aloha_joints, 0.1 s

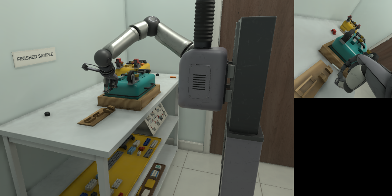R joints 126 11 55 99 -75 -95 163, 469 -49 869, 14 0 -99, 2 -100 0, 4, tips 15 26 90, 15 47 92, 6 38 52, -8 36 47. Torso joints 638. Base. Camera -31 799 1153, 33 -89 -31, -94 -34 -1
[2.197, 0.198, 0.957, 1.726, -1.315, -1.662, 2.848, 0.05, 0.015, 0.026, 0.090, 0.015, 0.047, 0.092, 0.006, 0.038, 0.052, -0.008, 0.036, 0.047, 0.638, 0.000, 0.000, 0.000]

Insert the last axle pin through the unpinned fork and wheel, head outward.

[2.376, 0.244, 0.919, 1.821, -1.206, -1.656, 2.798, 0.00, 0.015, 0.031, 0.089, 0.016, 0.042, 0.089, 0.006, 0.038, 0.052, -0.008, 0.035, 0.048, 0.637, 0.000, 0.000, 0.000]
